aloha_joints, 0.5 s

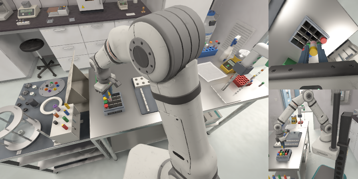R joints -53 25 107 0 48 -20, 366 399 147, 0 -1 -100, -96 30 0, 21. Torso joints 554. Base. Head 13 51. Camera -2 167 700, 61 14 -78, 22 -97 0
[-0.918, 0.438, 1.866, -0.004, 0.842, -0.350, 0.19, 0.554, 0.000, 0.000, 0.000, 0.227, 0.890]

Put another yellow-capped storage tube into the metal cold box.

[-0.916, 0.482, 1.900, -0.003, 0.753, -0.360, 0.15, 0.554, 0.000, 0.000, 0.000, 0.227, 0.890]
